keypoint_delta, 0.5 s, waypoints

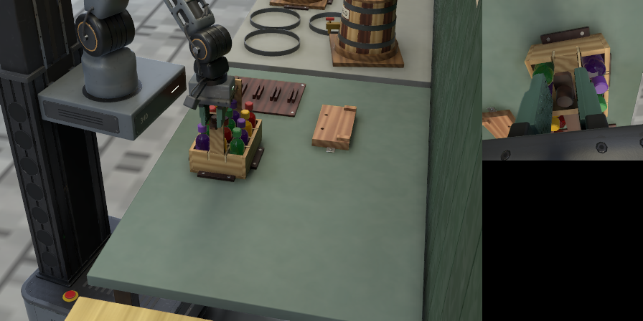R -70 814 1374, 0 100 0, -97 0 24, 26. Base. Camera 993, 0 56 83, 100 1 0

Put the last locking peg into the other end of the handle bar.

R498458491539500491461500510 B500500500
